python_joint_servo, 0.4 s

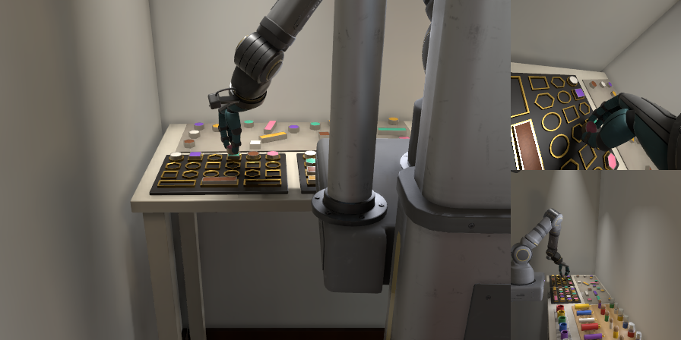R joints -16 37 48 126 72 -41 -60, 305 342 55, 0 0 -100, 89 46 0, 17, tips 13 25 104, 18 55 105, 3 54 105. Torso joints 502. Base. Camera -618 224 430, 91 7 -42, 7 -100 -2
arm.servo_j([-0.278, 0.654, 0.834, 2.196, 1.250, -0.719, -1.052])
arm.gripper.move(0.017)
arm.move_thumb(0.013, 0.025, 0.104)
arm.move_index(0.018, 0.055, 0.105)
arm.move_middle(0.003, 0.054, 0.105)
torso.move(0.502)
base.move(0.000, 0.000, 0.000)

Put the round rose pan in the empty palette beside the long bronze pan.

arm.servo_j([-0.310, 0.670, 0.863, 2.275, 1.155, -0.755, -0.968])
arm.gripper.move(0.003)
arm.move_thumb(0.012, 0.032, 0.102)
arm.move_index(0.017, 0.051, 0.104)
arm.move_middle(0.003, 0.051, 0.104)
